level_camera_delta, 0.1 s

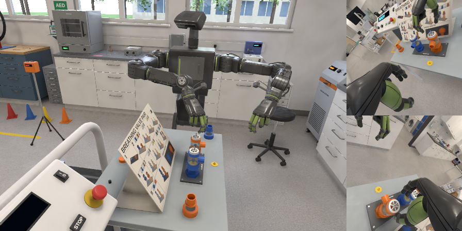R 126 502 945, 0 100 0, 49 0 -87, 52, tips 15 13 124, 24 80 125, 7 81 125, -10 40 66, -21 39 60. L 402 486 924, 0 100 0, 74 -1 67, 52, tips 15 -13 124, 24 -80 126, 6 -80 125, -10 -40 66, -22 -40 59. Base. Camera 692, 1 43 90, 100 -3 0

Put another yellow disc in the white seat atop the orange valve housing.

R499497500500500500501t500500500i500500500m500500500r500500500l500500500 Lt500500500i500501500m500499500r500500500l500500499 B500500500
